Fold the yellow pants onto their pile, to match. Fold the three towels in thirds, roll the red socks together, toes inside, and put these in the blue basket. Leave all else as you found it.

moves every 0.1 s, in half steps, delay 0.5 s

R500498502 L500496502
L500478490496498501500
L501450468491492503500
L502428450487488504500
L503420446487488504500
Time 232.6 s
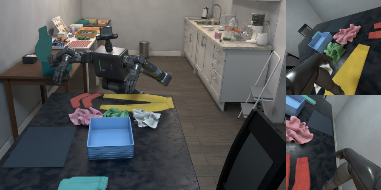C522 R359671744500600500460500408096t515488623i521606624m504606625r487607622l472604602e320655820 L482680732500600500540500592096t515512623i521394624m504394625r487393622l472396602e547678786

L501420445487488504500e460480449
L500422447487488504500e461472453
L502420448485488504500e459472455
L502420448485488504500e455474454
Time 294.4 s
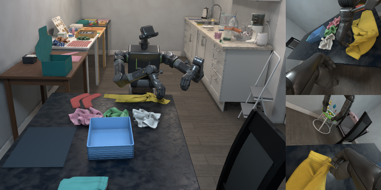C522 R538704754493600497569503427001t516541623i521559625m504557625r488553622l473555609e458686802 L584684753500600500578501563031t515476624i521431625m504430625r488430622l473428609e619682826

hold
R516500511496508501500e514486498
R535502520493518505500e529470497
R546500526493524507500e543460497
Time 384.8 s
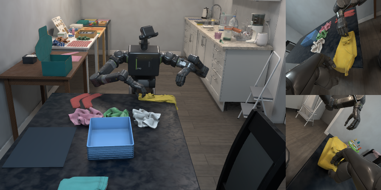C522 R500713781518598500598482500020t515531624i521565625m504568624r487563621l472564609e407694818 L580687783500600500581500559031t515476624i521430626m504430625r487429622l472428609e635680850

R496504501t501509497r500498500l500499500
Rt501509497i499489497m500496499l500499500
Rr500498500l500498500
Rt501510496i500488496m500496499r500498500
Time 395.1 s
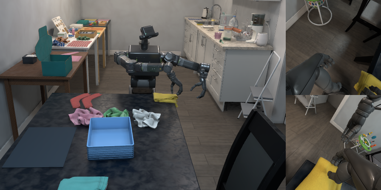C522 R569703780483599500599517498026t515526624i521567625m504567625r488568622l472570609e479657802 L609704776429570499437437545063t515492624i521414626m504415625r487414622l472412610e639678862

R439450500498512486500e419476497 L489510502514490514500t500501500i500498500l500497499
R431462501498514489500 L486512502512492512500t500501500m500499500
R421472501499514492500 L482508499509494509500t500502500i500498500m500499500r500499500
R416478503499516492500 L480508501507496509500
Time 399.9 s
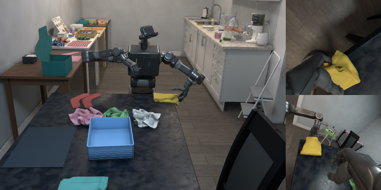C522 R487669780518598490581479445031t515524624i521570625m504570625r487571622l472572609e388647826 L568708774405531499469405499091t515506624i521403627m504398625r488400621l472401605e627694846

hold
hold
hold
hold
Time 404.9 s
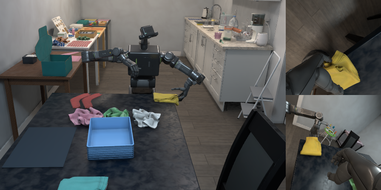C522 R487669780518598490581479445031t515524624i521570625m504570625r487571622l472572609e388647826 L568708774405531499469405499086t515504625i521404627m504402625r488402621l473405607e627694846

L500502502t500499499i500504498m500505500
L500502502498500500500t500497500m500505500r500506500l500507502
L500502502t500497500m500505500
L500504502t500496500i501506499m500505500r500505500l500505501
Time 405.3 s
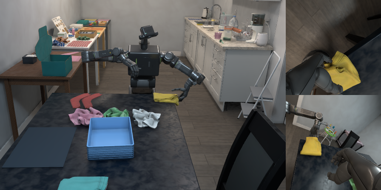C522 R487669780518598490581479445031t515524624i521570625m504570625r487571622l472572609e388647826 L568709774405531499469405499079t515499625i521406627m504405625r488405621l473405606e627694846

L502502502i501505500m500505500
L502502502t500496500i500506500m500505500r500505500l500505500
L502502500t500496500i500505500m500505500
L500504500t500496500i500505500m500505500r500505500l500503500
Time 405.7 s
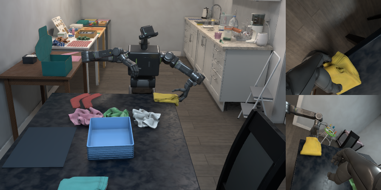C522 R487669780518598490581479445031t515524624i521570625m504570625r487571622l472572609e388647826 L568710774405531499469405500072t515496625i520409626m504410625r488412621l472411609e627695847

L500504502t500496500i500505500m500505500l500502500
L500502502t500496500i500505500m500505500r500505500l500505500
L500502502t500496500i500505500m500505500l500504500
L500502502t500494500i500505500m500505500r500505500l500504500
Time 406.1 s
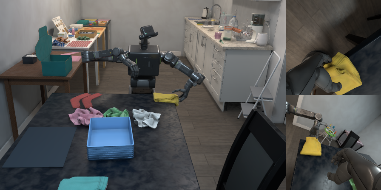C522 R487669780518598490581479445031t515524624i521570625m504570625r487571622l472572609e388647826 L569711774405531499469405500062t515492625i521414625m504416625r488417621l472416610e627695847

L500504502i500505500m500504500r500504500l500503500
L502504502t500496500i500505500m500505500r500505500l500504500
L502504502t500496500i500505500r500504500l500504500
L502502502t500495500i500505500m500505500r500505500l500505500
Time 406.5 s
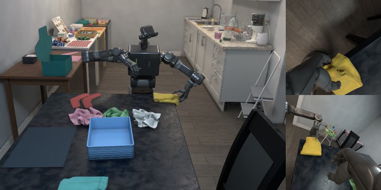C522 R487669780518598490581479445031t515524624i521570625m504570625r487571622l472572609e388647826 L569712774405531498469405500052t515488625i521420625m504422625r488422621l472421609e627695848

L500502502t500495500i500505500m500504500l500504500
L500502500t500495500i500505500m500505500r499505500l500505500
L500502500t500495500i500505500m500504500l500504500
L502502502t500495500i500505500m500505500r500505500l500505500
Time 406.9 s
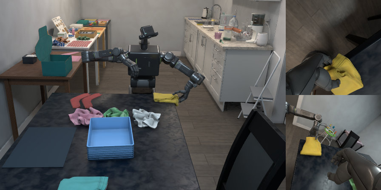C522 R487669780518598490581479445031t515524624i521570625m504570625r487571622l472572609e388647826 L569713774405531499469405500041t515482625i521426625m504428625r488427621l472425609e627696848

L502502502t500495500i500505500
L500502502t500494500i500505500m500506500r500505500l500505500
L500504502t500494500i500505500r500504500
L500504502t500494500
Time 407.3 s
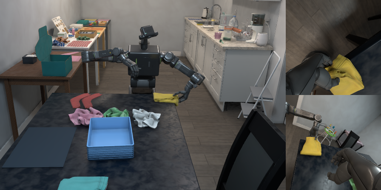C522 R487669780518598490581479445031t515524624i521570625m504570625r487571622l472572609e388647826 L570714774405531498469405500030t515477625i521432625m504433626r487433621l472431609e627696848

Lt500491498i500505499m500503499r500505500l500505500
Lt501480493i499510496m500506497r500507500l500507500
Lt502478492i499512496m500508497r500507500
Lt502482494i499510497m500507498l501504500
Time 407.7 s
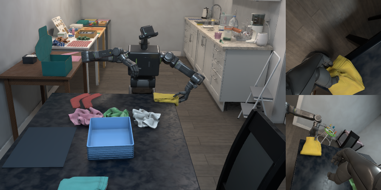C522 R487669780518598490581479445031t515524624i521570625m504570625r487571622l472572609e388647826 L570715774405531498469405500019t515472625i521438626m504438626r487438621l472436609e627696849

Lt502480493i500511497m500507498
Lt503477492i500512496m500507497
Lt503475490i499513495m500508496l500501500
Li499513495r500502500l500501500
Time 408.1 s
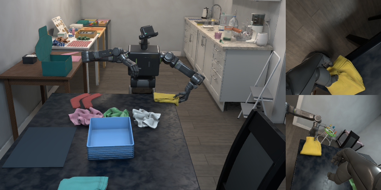C522 R487669780518598490581479445031t515524624i521570625m504570625r487571622l472572609e388647826 L570715774405531498469405500011t515467624i521441625m504440625r487444622l472442609e627696849

Lt503472488i499515494m501509496
Lt504470487i499516494m501510496l500501500
Lt504469486i499517493
Lr500502499
Lt504468486m500511496l500501500
hold
Li497517493
Lm501511495r501503500l500501500
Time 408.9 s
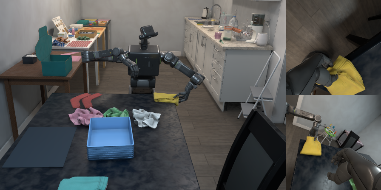C522 R487669780518598490581479445031t515524624i521570625m504570625r487571622l472572609e388647826 L570715774405531498469405500009t515466624i521443625m504441625r487447622l473446610e627696849

Lt504467486
L498490502501500496500
L494474501500500488500i497518493m501511495r500502499l500501500
L489460502501500482500t504467485
L486454502501500480500m501512495r500502499
L482450501502500478500t504467485i500519492
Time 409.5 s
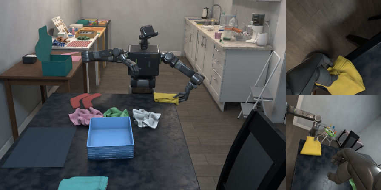C522 R487669780518598490581479445031t515524624i521570625m504570625r487571622l472572609e388647826 L570715774405531498469405500009t515466624i523444625m503442626r487448622l472447610e627696849

L471442501500500476500e493458454
L465438500500500474500l500501500e496442449
L463434502500500474500i497519492e493432446
L461436502500500474500e485432445
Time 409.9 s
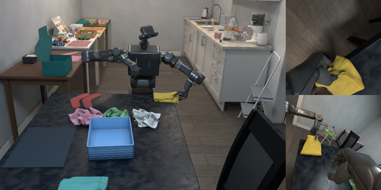C522 R487669779518598490581479445031t515524624i521570625m504570625r487571622l472572609e388647826 L569711774408539499461408499008t515465625i520443626m504442626r487449622l472448610e627694846

L461434502500502474500m501513494e480428446
L469450501501502480500e481442456
L486474502500500490500
L496492501
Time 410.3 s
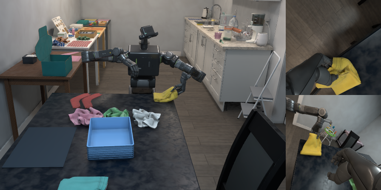C522 R487669780518598490581479445031t515524624i521570625m504570625r487571622l472572609e388647826 L564700774416554499446416499008t515465625i523443626m504442627r487449622l472449610e626686838

hold
hold
hold
hold
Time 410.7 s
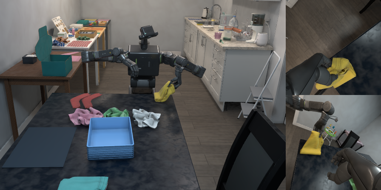C522 R486669780518598490581479445031t515524624i521570625m504570625r487571622l472572609e388647826 L557690774426567499433426499008t515465624i520443626m504442627r487449622l472450610e623673828

hold
hold
hold
hold
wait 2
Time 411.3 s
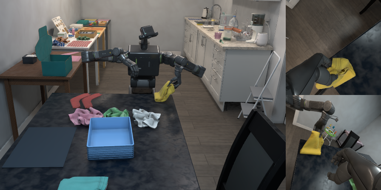C522 R487669780518598490581479445031t515524624i521570625m504570625r487571622l472572609e388647826 L557690774426567499433426499008t515465624i520443626m504442627r487449622l472450610e623672827

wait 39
R486494502500502500500 L484478501500500490500e485476477
R469492501500504500500 L467458501499502480500e470450459
R459492501500504500500 L458444499498502475500e459434451
R459492501500504500500 L458446499500502476500e455430454
R463492502502504500500 L460448500500502476500e454424460
R463492502502504500500 L460448500500502476500r500502499e451412466
R463492502500504500500 L460448500498502475500e453406476
R463492502500504500500 L459448501498504475500e448406481
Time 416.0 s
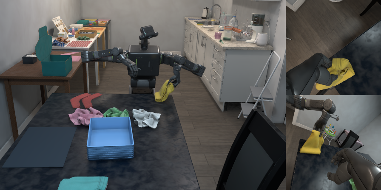C522 R484669779518598490580479444031t515524624i521570625m504570625r487571622l472572609e386647828 L555687773430571499429430500008t515465624i520443626m504442627r487449622l472450610e620667823

R463492502500504500500 L466448499496510475500e449410490
R463490502498504498500 L470450497494516475500e448414496
R465492502496506497500 L472448496494520475500e447414504
R465492502496506499500 L472450496494522477500e446424505
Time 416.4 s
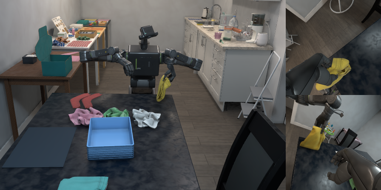C522 R476668779518598490579480442031t515524624i521570625m504570625r487571622l472572609e382648833 L547677773443582500418443501008t515465624i520442626m504442627r487449622l472450610e611652815

R465492502498506500500 L474450496492522476500e442430507
R463492502498504500500 L475452494492522474500e442434511
R463490502498504500500 L472448496492520474500e443438515
R465490502496504499500 L472450496492522476500e443442517
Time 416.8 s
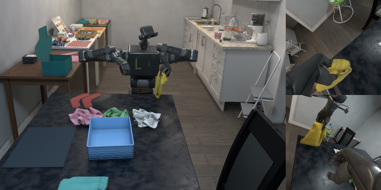C522 R469666779518598489577479440031t515524624i521570625m504570625r487571622l472572609e379649839 L540667772459591501409459508008t515464624i520442626m504442627r487450622l472450610e601633813

R471492501498506500500 L480460497491524482500e460454520
R477494502498504500500 L489468494490526488500e483470517
R484492501498504500500 L495472495489528490500e496484512
R484492501 L495472495489530492500e498486510
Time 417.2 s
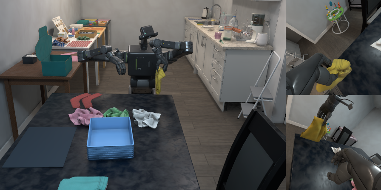C522 R461665779519597487574477437031t515524624i521570625m504570625r487571622l472572609e376651845 L535658771475597501406476523008t515464624i520442626m504442627r487450622l472450610e590619814

R482494501498504500500 L492474497489528492500
R479494503 L493474495489528492500
R481494503498504498500 L493474495489528490500
R481494503 L493472495489528490500
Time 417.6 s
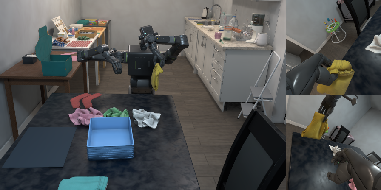C522 R455664779519597485572476435031t515524624i521570625m504570625r487571622l472572609e374652849 L531650769488599498409490539007t516464624i520442626m504442627r487451621l472450610e582609818

R482494501498504500500 L492472497489528490500
R482494501 L492472497489528492500
R481492503498504500500 L495474495489530492500
R483494503 L495474495489528492500
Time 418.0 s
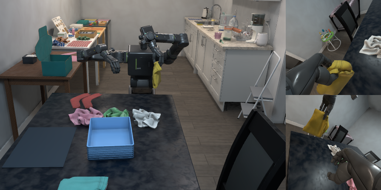C522 R451663779519597483570475434031t515524624i521570625m504570625r487571622l472572609e372652853 L529645768494600493418499557007t516464624i520442626m504442627r487451621l472450610e582607820

R486494502498504498500 L495478495489528490500i500521491
R489496502 L495484495489528492500
R491498503498504500500 L497488493489530492500
R493498503498504500500 L499490494487530492500i493519492r500501500e523502510
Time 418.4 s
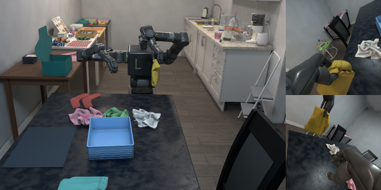C522 R446663779519596481569473432031t515524624i521570625m504570625r487571622l472572609e371653856 L528640766498599487431508572007t517464624i520442627m504442627r487451621l472450610e583605822

R491498503498504500500 L499490494487528492500
R491496503498504500500 L497488495487528492500t501468485
R492496501498504500500 L497486495487530492500i500521491
R494498501498504500500 L497488495489530492500
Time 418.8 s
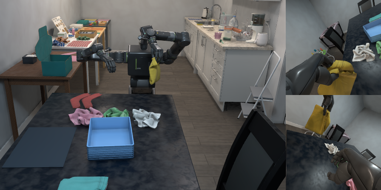C522 R443662779520596480567472431031t515524624i521570625m504570625r487571622l472572609e371654858 L526636764501598480448518583007t519464624i526443626m504442627r487451621l472450610e586605823

R491498503498504498500 L499490494489528494500
R491498503498504498500 L499490494489526494500
L500492498493518495500
L500494502496508497500
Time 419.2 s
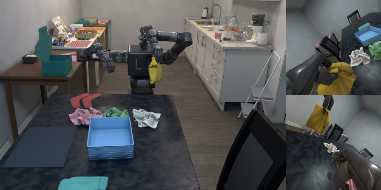C522 R441662779520596479565471430031t515524624i521570625m504570625r487571622l472572609e370654860 L525634762502596472467527590006t517464624i518441626m504444626r487452621l472450610e591606825

hold
hold
hold
hold
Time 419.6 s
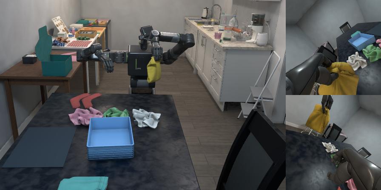C522 R439662779520595477562469428031t515524624i521570625m504570625r487571622l472572609e370655863 L525632760501593464486536592006t518463624i518441626m504444626r487452621l472450610e596608826

hold
R506496503 L506498503
hold
hold
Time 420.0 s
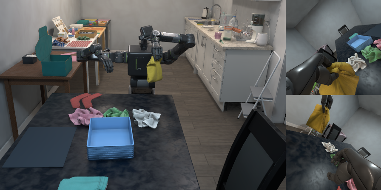C522 R439662779520595477562469428031t515524624i521570625m504570625r487571622l472572609e370655863 L524632760501593463490537592006t518463624i518441626m504444626r487452621l472450610e597608826

R504498503
hold
hold
hold
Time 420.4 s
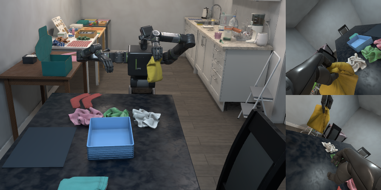C522 R439662779520595477562469428031t515524624i521570625m504570625r487571622l472572609e370655863 L524632760500593463490537592006t518463624i518441626m504444626r487452621l472450610e597608826

hold
hold
hold
B499504497
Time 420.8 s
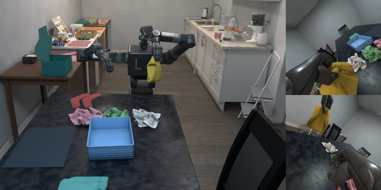C522 R439662779520595477562469428031t515524624i521570625m504570625r487571622l472572609e370655863 L525632760500593463490537592006t518463624i518441626m504444626r487452621l472450610e597609826

B498512490
B496521482
B495530475
B494537469
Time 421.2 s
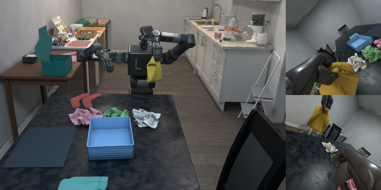C522 R439662779520595477562469428031t515524624i521570625m504570625r487571622l472572609e370655863 L525632760500593463490537592006t518463624i518441626m504444626r487452621l472450610e597609826

B493545463
B492551457
B492558452
B492563448
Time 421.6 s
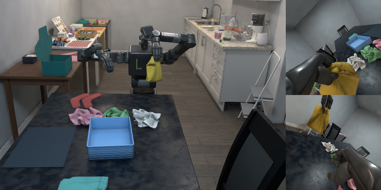C522 R440662782520595476560469426031t515524624i521570625m504570625r487571622l472572609e373655867 L525632760500593463493537593006t518463624i518441626m504444626r487452621l472450610e600609825

B491567444
B490571441
B490572440
B490573440
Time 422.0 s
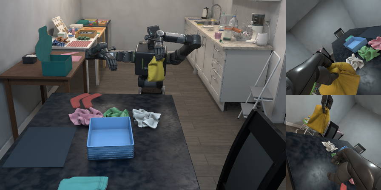C522 R446662792517595474552469421031t515524624i521570625m504570625r487571622l472572609e388655883 L529632762496593463502537593006t518463624i518441626m504444626r487452621l472450610e610609818

B491572439
B491571440
L500498500 B491570441
R504496501 B491566445
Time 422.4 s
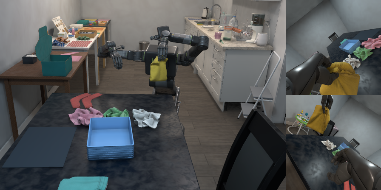C522 R458662806513595472539469413031t515524624i521570625m504570625r487571622l472572609e415655905 L534632763490593464517537591006t519463624i517441626m504444626r487452621l472450610e623609806

B491561449
B492556453
B493550459
B494543464
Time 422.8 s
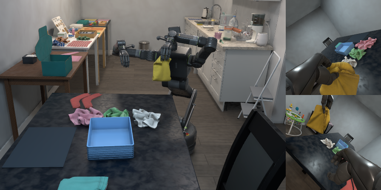C522 R472662819508595470523469408031t515524624i521570625m504570625r487571622l472572609e447655925 L540632764484593466533537587005t520463624i517441626m504445626r487452621l472450610e634609790

B494535471
B495527477
B496519483
B498510491
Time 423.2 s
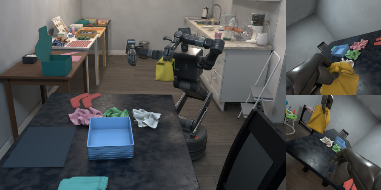C522 R487662828503595469509469405031t515524624i521570625m504570625r487571622l472572609e478655937 L546632763479593469545537581005t521462624i517441626m504445626r487452621l472450610e643609775

B500505496
B503508493
B506517485
B509527477
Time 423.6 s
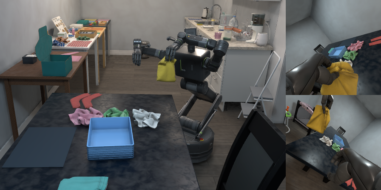C522 R496662832500595469501469405031t515524624i521570625m504570625r487571622l472572609e497655941 L549632762476593471552537577005t521462624i517441626m504445626r487452621l472450610e646609766

B512536470
B515544462
B518550456
B521555451
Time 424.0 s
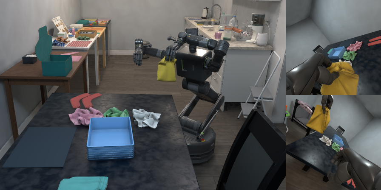C522 R497662834500595469498469405031t515524624i521570625m504570625r487571622l472572609e501655942 L548632763476593472554537575005t521462624i517441626m504445626r487452621l472450610e647609763

B523560447
B524563444
B525567441
Li503522491 B526568440
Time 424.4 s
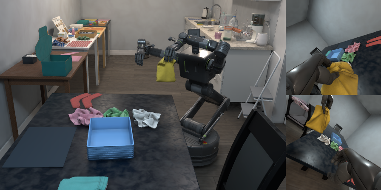C522 R502662831497595469490469405031t515524624i521570625m504570625r487571622l472572609e514655939 L547632756473593474560537571004t522462624i517441626m504445626r487452621l472450610e645609749

B526567441
B525565442
Li495522491l500501500 B525564443
B523560447
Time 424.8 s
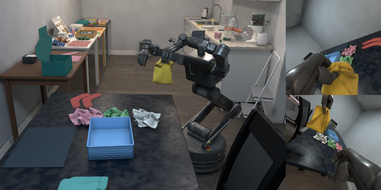C522 R508662828493595470476469408031t515524624i521570625m504570625r487571622l472572609e536655932 L541632747470593478570537561004t522462624i517441626m504446626r487452621l472450610e636609725

B520555452
B517549457
B515542462
B512534470
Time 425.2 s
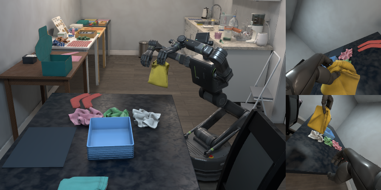C522 R514662822487595472461469413031t515524624i521570625m504570625r487571622l472572609e560655920 L533632737466593484580537548004t526463624i526441627m504446625r487452621l472450610e623609699

B509525478
B506517486
B503508493
B503505497
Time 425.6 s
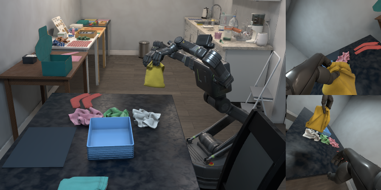C522 R518662816484595474449469420031t515524624i521570625m504570625r487571622l472572609e578655907 L525632729464593489586537536003t524462624i518440627m504447625r487452621l472450610e609609679

B506510498
B512519496
B518528494
B524536492
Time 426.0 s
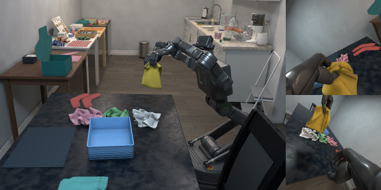C522 R520662813482595475443469424031t515524624i521570625m504570625r487571622l472572609e586655900 L520632726464593492588537530003t524462624i518440627m504448625r487452621l472450610e600609670

B528543490
B532549488
B535553487
B537556487
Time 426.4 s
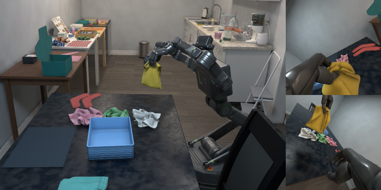C522 R519662812481595475443469424031t515524624i521570625m504570625r487571622l472572609e586655896 L519632725463593491588538529003t524461624i518440627m504448625r487452621l472450610e598609666

B539559487
B540560486
B540560486
B539558486
